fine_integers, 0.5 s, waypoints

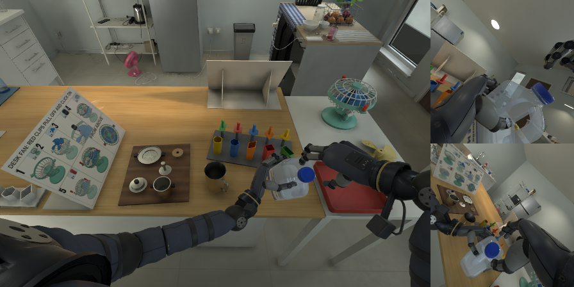R 492 -89 1189, 32 22 -92, 41 84 35, 58, tips 15 10 124, 23 83 125, 6 84 125, -10 40 66, -21 39 60. L 561 -43 1075, 55 -83 2, -75 -50 -43, 61, tips 10 -7 124, 19 -83 125, 4 -84 125, -13 -84 121, -28 -83 109. Base. Head 22 48. Camera 125 30 1620, 62 25 -74, 38 -93 0
49227,-8881,118925,6887,27562,4374,5803,1494,1035,12447,2327,8318,12542,627,8357,12541,-1015,4010,6618,-2128,3878,5987,56116,-4305,107504,14876,-12913,19279,6135,968,-702,12399,1940,-8307,12517,352,-8366,12455,-1292,-8387,12106,-2761,-8266,10898,0,0,0,3846,8367

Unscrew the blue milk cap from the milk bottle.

49132,-8874,118931,10411,26737,4875,5801,1507,1012,12448,2327,8283,12542,627,8353,12545,-1020,4011,6653,-2055,3885,5980,55973,-4391,107814,14809,-12915,19358,4625,1681,-5701,11101,1964,-5789,12037,514,-6852,12110,-1233,-7936,12044,-2768,-8061,10909,-25,0,-5,3842,8366
